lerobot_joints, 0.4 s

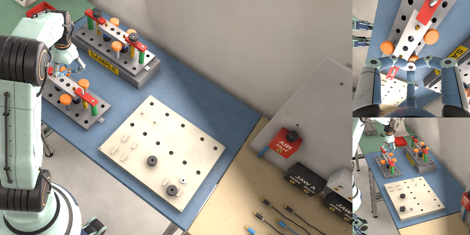R joints -35 19 100 -6 55 37, 394 270 152, 0 -1 -100, 100 1 0, 19, tips 0 -18 132, 15 8 132, -15 8 132. Torso joints 280. Base. Camera -61 -377 1149, 48 18 -86, 57 -81 16
{"j1.pos": -34.6, "j2.pos": 19.4, "j3.pos": 100.0, "j4.pos": -5.8, "j5.pos": 54.8, "j6.pos": 37.0, "grip.pos": 13, "thumb_x.pos": 0.0, "thumb_y.pos": -18.5, "thumb_z.pos": 132.0, "index_x.pos": 15.0, "index_y.pos": 8.2, "index_z.pos": 131.9, "middle_x.pos": -15.2, "middle_y.pos": 7.7, "middle_z.pos": 132.2, "t1.pos": 280.0, "forward.pos": 0.0, "left.pos": 0.0, "turn_left.pos": 0.0}

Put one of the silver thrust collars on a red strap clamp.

{"j1.pos": -43.5, "j2.pos": 26.0, "j3.pos": 89.8, "j4.pos": -5.2, "j5.pos": 58.8, "j6.pos": 45.3, "grip.pos": 3, "thumb_x.pos": 0.0, "thumb_y.pos": -16.3, "thumb_z.pos": 130.9, "index_x.pos": 12.0, "index_y.pos": 6.5, "index_z.pos": 130.0, "middle_x.pos": -11.8, "middle_y.pos": 5.4, "middle_z.pos": 130.2, "t1.pos": 280.0, "forward.pos": 0.0, "left.pos": -0.1, "turn_left.pos": 0.0}
